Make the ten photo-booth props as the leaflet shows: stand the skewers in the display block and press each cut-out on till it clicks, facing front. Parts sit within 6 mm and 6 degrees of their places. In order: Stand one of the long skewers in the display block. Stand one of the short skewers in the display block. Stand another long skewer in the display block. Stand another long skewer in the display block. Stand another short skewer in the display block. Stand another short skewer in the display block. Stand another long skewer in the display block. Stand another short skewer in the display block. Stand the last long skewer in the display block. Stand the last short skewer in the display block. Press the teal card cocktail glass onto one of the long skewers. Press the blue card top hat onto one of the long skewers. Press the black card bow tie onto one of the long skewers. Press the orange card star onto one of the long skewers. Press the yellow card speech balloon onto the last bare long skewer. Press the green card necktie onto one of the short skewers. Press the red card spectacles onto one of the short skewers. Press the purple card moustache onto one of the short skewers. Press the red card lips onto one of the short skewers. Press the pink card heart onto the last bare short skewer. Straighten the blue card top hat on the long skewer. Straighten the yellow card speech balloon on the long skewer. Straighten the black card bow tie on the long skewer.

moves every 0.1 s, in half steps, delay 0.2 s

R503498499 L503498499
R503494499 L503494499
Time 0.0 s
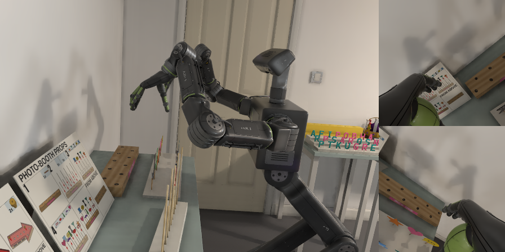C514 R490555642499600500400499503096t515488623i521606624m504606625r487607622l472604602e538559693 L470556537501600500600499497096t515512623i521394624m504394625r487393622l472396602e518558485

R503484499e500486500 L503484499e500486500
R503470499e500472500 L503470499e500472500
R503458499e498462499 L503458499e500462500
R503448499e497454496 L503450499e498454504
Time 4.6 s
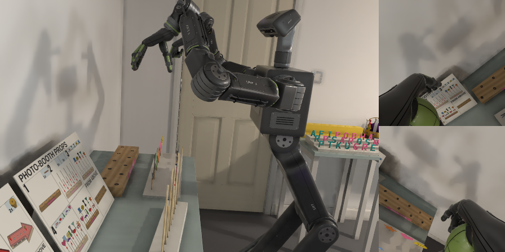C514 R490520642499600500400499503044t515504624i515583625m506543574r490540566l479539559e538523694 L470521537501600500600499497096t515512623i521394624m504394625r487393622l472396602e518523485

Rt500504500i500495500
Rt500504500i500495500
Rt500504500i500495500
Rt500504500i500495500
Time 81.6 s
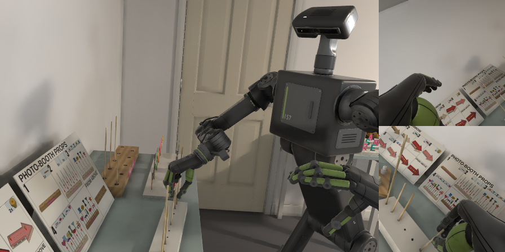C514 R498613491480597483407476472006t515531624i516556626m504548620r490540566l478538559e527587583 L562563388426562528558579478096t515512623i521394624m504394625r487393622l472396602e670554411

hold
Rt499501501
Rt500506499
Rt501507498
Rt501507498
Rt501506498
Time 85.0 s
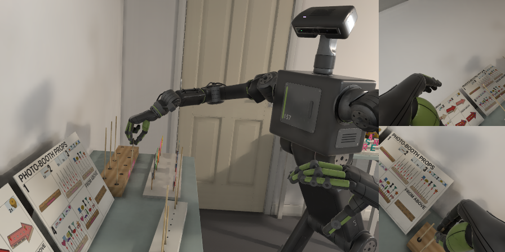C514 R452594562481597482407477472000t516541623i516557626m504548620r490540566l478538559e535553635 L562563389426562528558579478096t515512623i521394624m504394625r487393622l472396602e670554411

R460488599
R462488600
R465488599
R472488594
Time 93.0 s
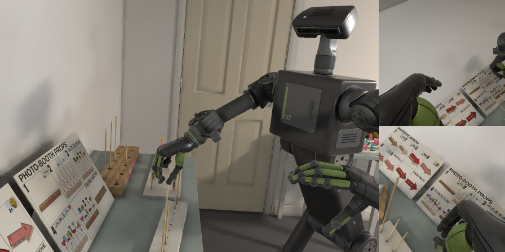C514 R490596476482597483407477472006t515531624i516557626m504548620r490540566l478538559e519576566 L562563388426562528558579478096t515512623i521394624m504394625r487393622l472396602e670554411

R509498484
hold
hold
hold
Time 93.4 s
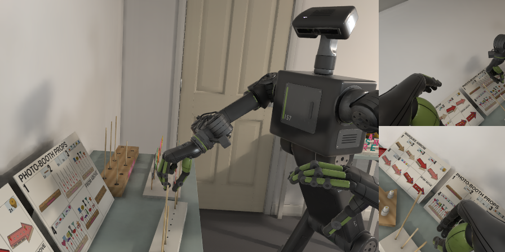C514 R494595466481597484407477472006t515531624i516557626m504548620r490540566l478538559e522576556 L562563388426562528558579478096t515512623i521394624m504394625r487393622l472396602e670554411

hold
hold
R500500504
hold
hold
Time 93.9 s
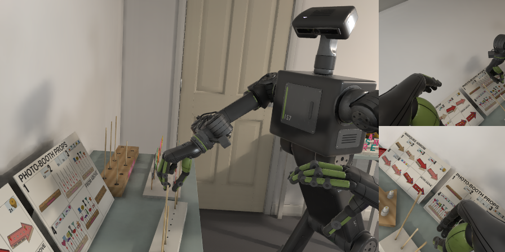C514 R494595466481597483407477472006t515531624i516557626m504548620r490540566l478538559e522576556 L562563388426562528558579478096t515512623i521394624m504394625r487393622l472396602e670554411

hold
R503514499
R504530497
R505540496
R505542496
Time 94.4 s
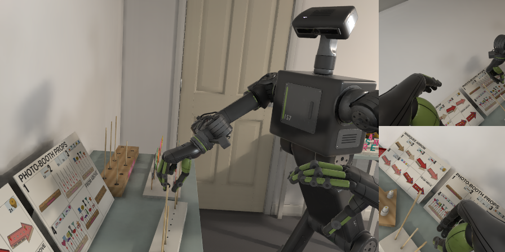C514 R494597466481597483407477472006t515531624i516557626m504548620r490540566l478538559e522576557 L562563388426562528558579478096t515512623i521394624m504394625r487393622l472396602e670554411

R503538499
R502532501e504506502
R503528504
R504524502
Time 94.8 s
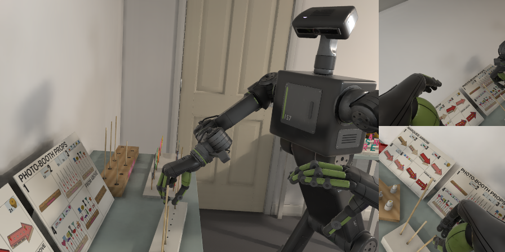C514 R495606465481597483407477472006t515531624i516557626m504548620r490540566l478538559e525580557 L562563388426562528558579478096t515512623i521394624m504394625r487393622l472396602e670554411

R506520501
R507516499
R504508500
R502502501
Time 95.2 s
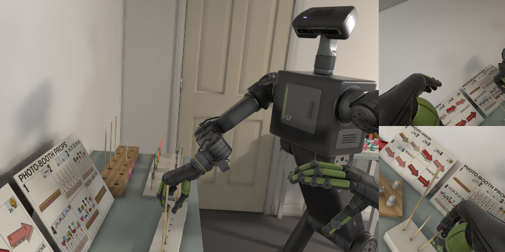C514 R495612465481597483407477472006t515531624i516557626m504548620r490540566l478538559e526582557 L562563388426562528558579478096t515512623i521394624m504394625r487393622l472396602e670554411

hold
hold
Rt499501501
Rt500505499
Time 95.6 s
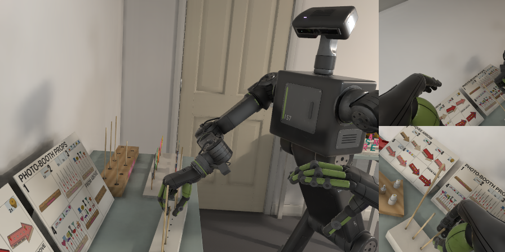C514 R496614464481597483407477472006t515531624i516557626m504548620r490540566l478538559e526582557 L562563388426562528558579478096t515512623i521394624m504394625r487393622l472396602e670554411

Rt500506499
Rt501507498
Rt501505499
Rt501505499
Rt501504499
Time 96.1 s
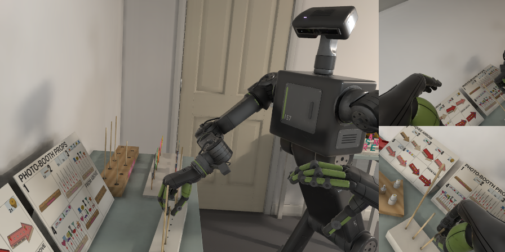C514 R496614464481597483407477472001t515537623i516557626m504548620r490540566l478538559e526582557 L562563388426562528558579478096t515512623i521394624m504394625r487393622l472396602e670554411

Rt501504499
Rt500504499
Ri500499500
hold
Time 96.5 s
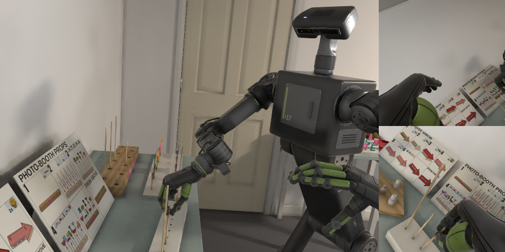C514 R496614464481597483407477472000t516541623i516557626m504549620r490540566l478538559e526582557 L562563388426562528558579478096t515512623i521394624m504394625r487393622l472396602e670554411

hold
R500484500
R499468502
R495454509
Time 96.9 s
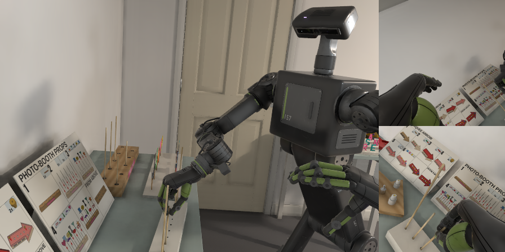C514 R496614464481597483407477472000t516542622i516558626m504549620r490540566l478538559e526582557 L562563388426562528558579478096t515512623i521394624m504394625r487393622l472396602e670554411

R488450523
R477456551
R465466579e474486570
R457474593e477486585
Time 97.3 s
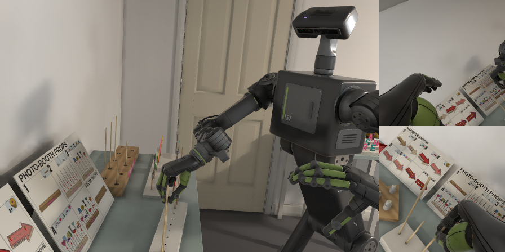C514 R494604467481597483407477472000t516542622i516558626m504549620r490540566l478538559e524580558 L562563388426562528558579478096t515512623i521394624m504394625r487393622l472396602e670554411

R455478596e484486589
R458482595e488484589
R459482594
R456482594
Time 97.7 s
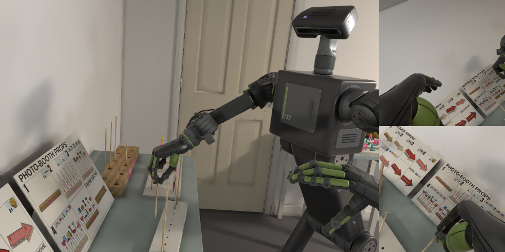C514 R484599487481597483407477472000t516542622i516558626m504549620r490540566l478538559e519577576 L561563389427562528558579478096t515512623i521394624m504394625r487393622l472396602e670554411

R455482596
R456484594498500499500
R458484595e513468586
R458484595e515462583
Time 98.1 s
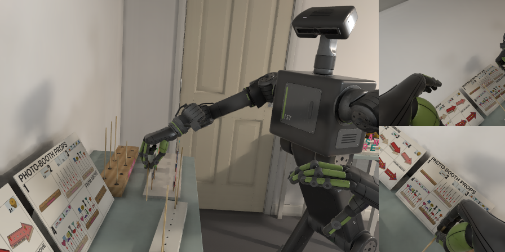C514 R474595507481597483407477472000t516542622i516558626m504549620r490540566l478538559e519573595 L562563388426562528558579478096t515512623i521394624m504394625r487393622l472396602e670554411

R455484596e519462578
R455486596
R455486596
R455486596
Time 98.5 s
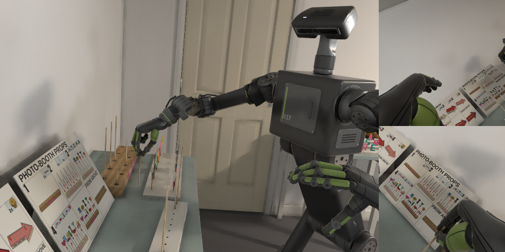C514 R464593528481597483407477472000t516542622i516558626m504549620r490540566l478538559e523565614 L562563389426562528558579478096t515512623i521394624m504394625r487393622l472396602e670554411

R457486597497500501500
R457486597
R457488597
R456490594
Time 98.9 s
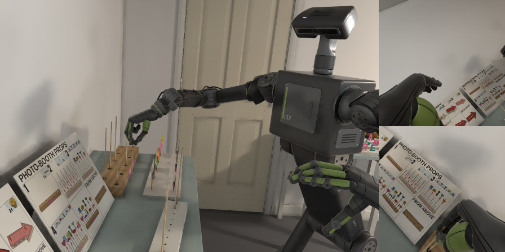C514 R454590549481596482407476472000t516542622i516558626m504549620r490540566l478538559e529557627 L562563389426562528558579478096t515512623i521394624m504394625r487393622l472396602e670554411

R456490594
R460492587
R466496577
R475502559
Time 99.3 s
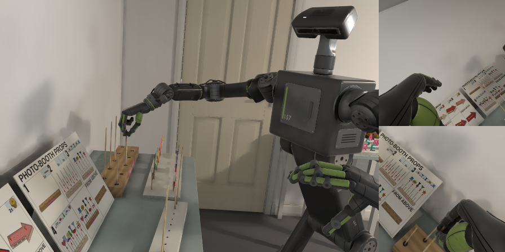C514 R444588569481596481407476473000t516542622i516558626m504549620r490540566l478538559e534550635 L562563389426562528558579478096t515512623i521394624m504394625r487393622l472396602e670554411

R485504537
R494502520
hold
hold
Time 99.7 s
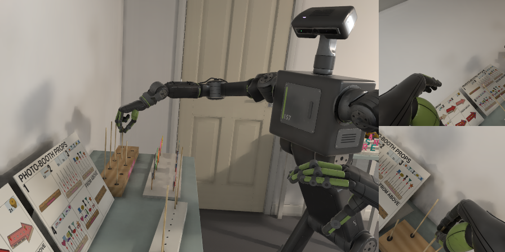C514 R439589580481596481407476472000t516542622i516558626m504549620r490540566l478538559e536548637 L561563389427562528558579478096t515512623i521394624m504394625r487393622l472396602e670554411

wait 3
R503498499
hold
R503498499
hold
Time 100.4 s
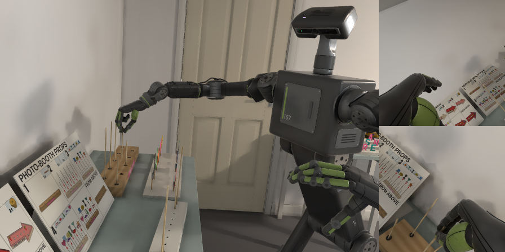C514 R439589580481596482407476473000t516542622i516558626m504549620r490540566l478538559e536548637 L561563389427562528558579478096t515512623i521394624m504394625r487393622l472396602e670554411

hold
R502514501494500499500
R501528503489500499500e502502501
R501538503489500499500e502502501
R503540504494500499500
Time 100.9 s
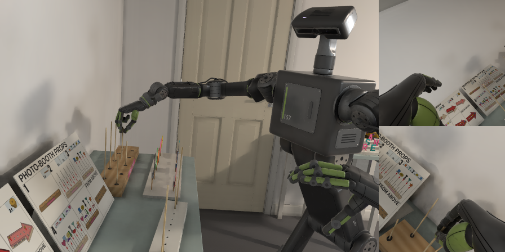C514 R439590580481596480407476473000t516542622i516558626m504549620r490540566l478538559e536549637 L562563389426562528558579478096t515512623i521394624m504394625r487393622l472396602e670554411

R504540502
R503538499
R502534501
R502530501
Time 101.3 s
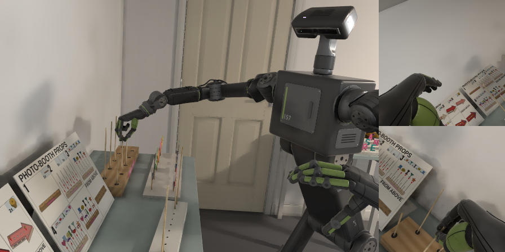C514 R439599580482595475406476474000t516542622i516558626m504549620r490540566l478538559e536550637 L561563389426562528558579478096t515512623i521394624m504394625r487393622l472396602e670554411

R502528501
R502528501
R502526501
R502522501
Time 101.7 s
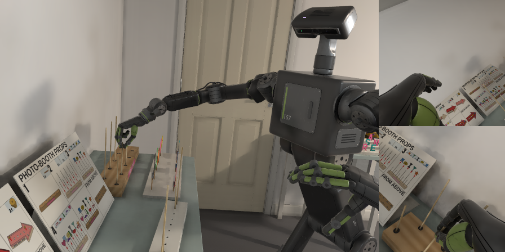C514 R439607580482595475407476474000t516542622i516558626m504549620r490540566l478538559e536553636 L561563389426562528558579478096t515512623i521394624m504394625r487393622l472396602e670554411

R502512501
hold
hold
hold
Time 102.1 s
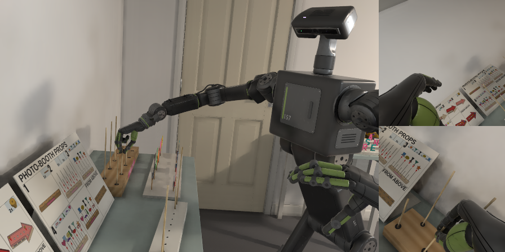C514 R439612580482595475406476474000t516542622i516558626m504549620r490540566l478538559e535555635 L561563389426562528558579478096t515512623i521394624m504394625r487393622l472396602e670554411

hold
Rt500498500i500500501m500501501
Rt501499499
hold
Rt501498499i500499499m500501501
Rt500496500
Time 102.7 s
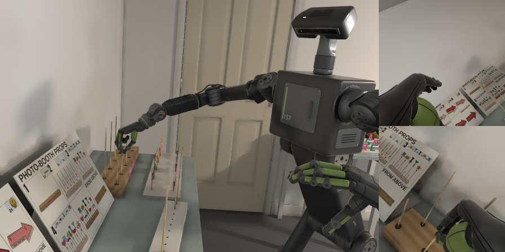C514 R439612580482595475406476474000t516541622i516559627m504549620r490540566l478538559e535555635 L562563389426562528558579478096t515512623i521394624m504394625r487393622l472396602e670554411

Rt499496501
Rt499499501
hold
Rt499500500
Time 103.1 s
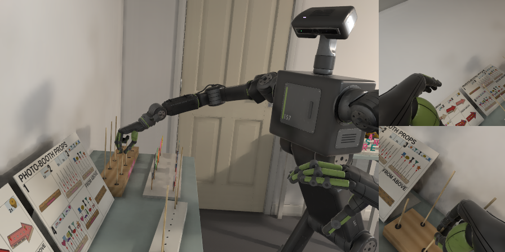C514 R439612580482595475406476474001t516537622i516557626m504550622r490540566l478538559e535555635 L561563389426562528558579478096t515512623i521394624m504394625r487393622l472396602e670554411

Rt499498501
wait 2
R502480501t500497501
R503460499
R508448486500498500500
R516448466500494500500
R526456439500492500500
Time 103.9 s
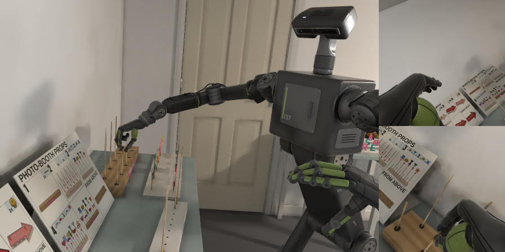C514 R439608580482595475406476474005t515534624i516557626m504550622r490540566l478538559e536553636 L561563389427562528558579478096t515512623i521394624m504394625r487393622l472396602e670554411

R534464416502490501500
R538470404502490501500
R538470404500490500500
R539472407500488500500
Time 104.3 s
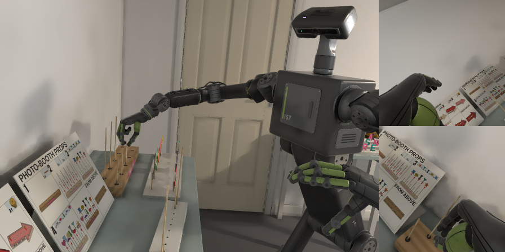C514 R444598567483595475408476469005t515533624i516557626m504550622r490540566l478538559e534553635 L562563389427562528558579478096t515512623i521394624m504394625r487393622l472396602e670554411

R539474407502488501500
R539474405502488501500
R539474405502490501500e468516453
R539476405502490501500e467514448
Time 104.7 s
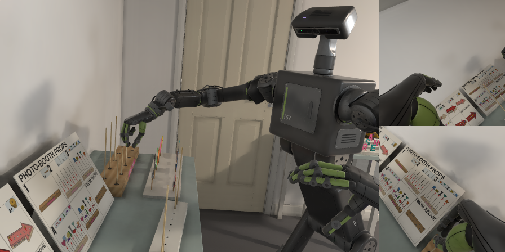C514 R453593546485596475411476461005t515533624i516557626m504550622r490540566l478538559e530557628 L561563389426562528558579478096t515512623i521394624m504394625r487393622l472396602e670554411

R539476405500488500500
R539476407500488500500
R539476407501490503500
R539476407501490503500
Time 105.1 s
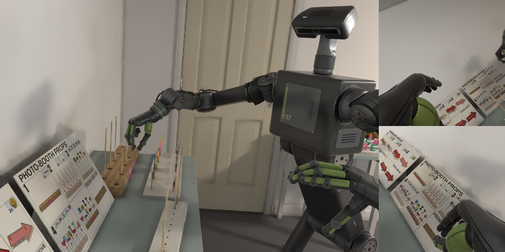C514 R461587525486596475415476454005t515533624i516557626m504550622r490540566l478538559e523561617 L562563389427562528558579478096t515512623i521394624m504394625r487393622l472396602e670554411

R537476406502488501500
R537476406502488501500e473498420
R538476409502490501500e476494421
R538476409500490500500
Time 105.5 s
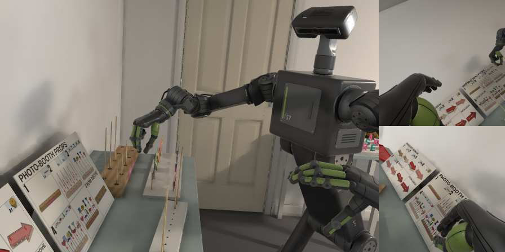C514 R469582504488596475419475446005t515533624i516557626m504550622r490540566l478538559e516564601 L562563388426562528558579478096t515512623i521394624m504394625r487393622l472396602e670554411

R539476407500488500500
R539476407502488501500
R539476407502490501500
R539476407501490503500
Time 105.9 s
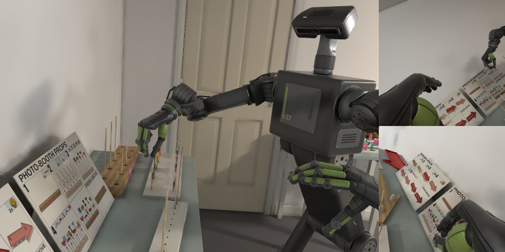C514 R478578483490596475424476440005t515533624i516557626m504550622r490540566l478538559e512563583 L562563388426562528558579478096t515512623i521394624m504394625r487393622l472396602e670554411

R538476409501490503500e503478413
R536478417500490500500e506474421
R533480427500492500500
R524484447499494502500
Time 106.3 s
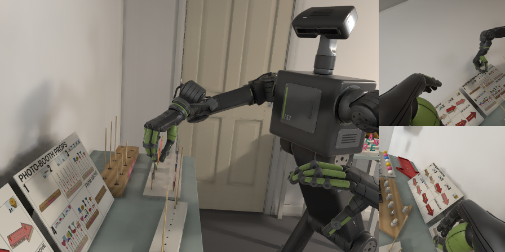C514 R485574464490597476429476434005t515533624i516557626m504550622r490540566l478538559e512559563 L562563388426562528558579478096t515512623i521394624m504394625r487393622l472396602e670554411

R516490466499496502500
R508494486
hold
hold
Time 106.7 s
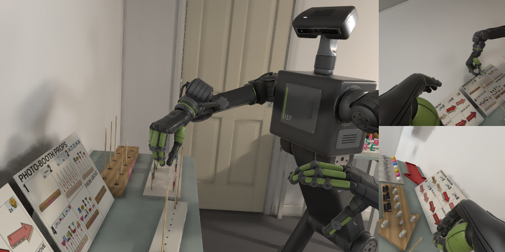C514 R491570449491597476433477430005t515533624i516557626m504550622r490540566l478538559e514555551 L562563388426562528558579478096t515512623i521394624m504394625r487393622l472396602e670554411

hold
hold
R500498504
hold
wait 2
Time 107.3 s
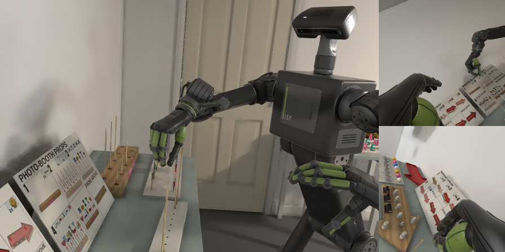C514 R492570448491597476433476430005t515533624i516557626m504550622r490540566l478538559e514555551 L562563388426562528558579478096t515512623i521394624m504394625r487393622l472396602e670554411

R505512498
R511528492500498500500
R516540488
R515542490
R509542496
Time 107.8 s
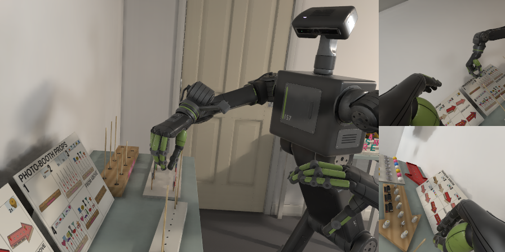C514 R492572447491597476433476430005t515533624i516557626m504550622r490540566l478538559e515557550 L562563388426562528558579478096t515512623i521394624m504394625r487393622l472396602e670554411

R504534502500500500500
R503530504
R504524505
R506522506
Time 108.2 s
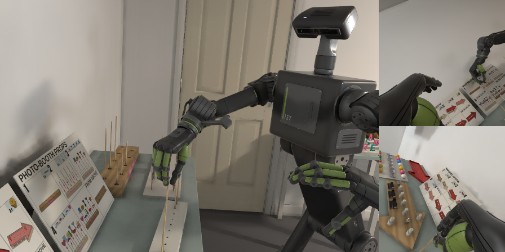C514 R494582445492597476434477429005t515533624i516557626m504550622r490540566l478538559e517562550 L562563388426562528558579478096t515512623i521394624m504394625r487393622l472396602e670554411

R507518504
R507510504
hold
hold
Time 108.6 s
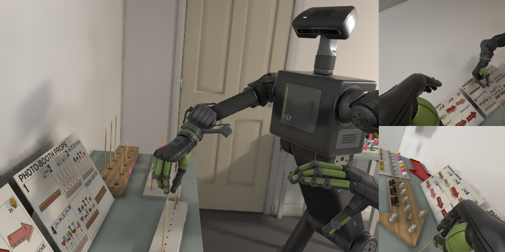C514 R495587446492597476434477429005t515533624i516557626m504550622r490540566l478538559e518565551 L562563388426562528558579478096t515512623i521394624m504394625r487393622l472396602e670554411

hold
Rt500506498
hold
R501498503t500506498
Rt501504499
R501498503t501503499
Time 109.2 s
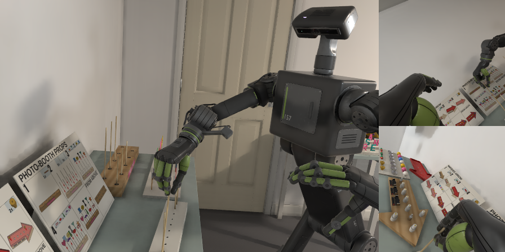C514 R496588446492597476434477429001t515537623i516557626m504550622r490540566l478538559e518565551 L562563388426562528558579478096t515512623i521394624m504394625r487393622l472396602e670554411

Rt501503499
Rt500503500
hold
hold
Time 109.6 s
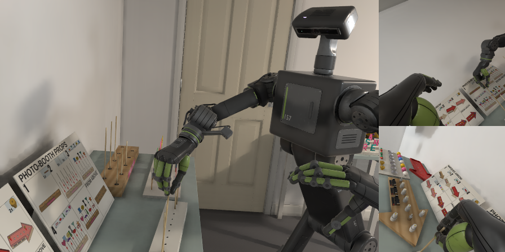C514 R496588446492597476434477429000t516541622i516557626m504550622r490540566l478538559e518565551 L562563388426562528558579478096t515512623i521394624m504394625r487393622l472396602e670554411

Rt500502499
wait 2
R496486507e494486499
R493470510
R493450510500502500500
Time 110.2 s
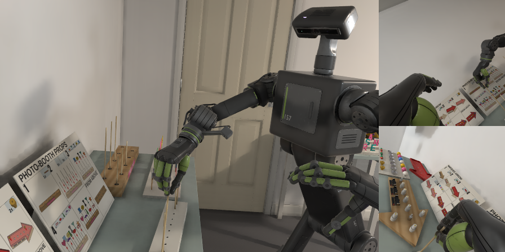C514 R496588446492597476434477429000t516542622i516558626m504551622r490540566l478538559e518565551 L562563388426562528558579478096t515512623i521394624m504394625r487393622l472396602e670554411

R495432509500504500500
R499414506500508500500
R500398504500512500500
R500392504500512500500e493436471
